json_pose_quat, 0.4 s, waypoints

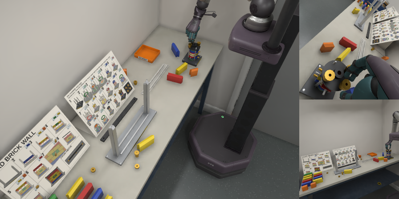R 430 -125 158, 0 0 -100, 2 100 0, 30, tips 15 25 124, 24 69 125, 6 69 125, -10 40 66, -22 39 59. Base. Camera -60 1315 1258, 33 -56 -76, -86 -51 0
{"arm": {"position": [0.430, -0.125, 0.158], "rotation": [0.000, -0.009, -1.000, 0.001], "gripper": 0.030, "thumb": [0.015, 0.025, 0.124], "index": [0.024, 0.069, 0.125], "middle": [0.006, 0.069, 0.125], "ring": [-0.010, 0.040, 0.066], "little": [-0.022, 0.039, 0.059]}, "base": [0.000, 0.000, 0.000]}

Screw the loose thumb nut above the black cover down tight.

{"arm": {"position": [0.430, -0.124, 0.152], "rotation": [0.001, -0.008, -1.000, 0.002], "gripper": 0.023, "thumb": [0.015, 0.031, 0.123], "index": [0.024, 0.067, 0.125], "middle": [0.006, 0.066, 0.124], "ring": [-0.010, 0.041, 0.065], "little": [-0.021, 0.039, 0.058]}, "base": [0.000, 0.000, 0.001]}
